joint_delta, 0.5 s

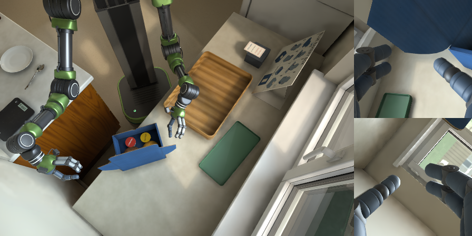R joints 26 47 74 31 -87 -103, 775 -344 1141, 48 81 -34, -45 56 70, 30, tips 0 -24 146, 12 22 147, -12 22 146. L joints 1 11 101 42 -84 1, 687 99 979, 87 -43 -23, -44 -51 -74, 50, tips 0 34 145, 12 -33 147, -12 -34 147. Torso joints 613. Base. Camera 1046 45 2120, -36 8 -93, 28 96 -3

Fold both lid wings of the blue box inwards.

R481491503500547258499t500500500i500500500m500500500 L553514439528550188498t500499500i500501500m500501500 B500500500
